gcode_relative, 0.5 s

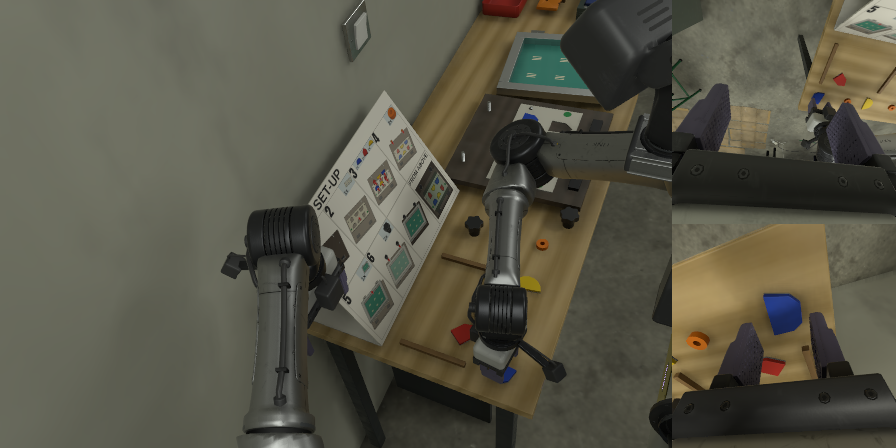R 314 -2 50, 0 0 -100, 13 99 0, 47. L 521 160 341, 0 0 -100, 0 -100 0, 94. Base. Camera 169 467 1041, 43 -49 -75, -87 -46 -20

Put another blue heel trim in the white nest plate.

T1 G91 G1 X1.2 Y0.4 Z-29.8 A0.0 B0.1 C-0.5 S46.8
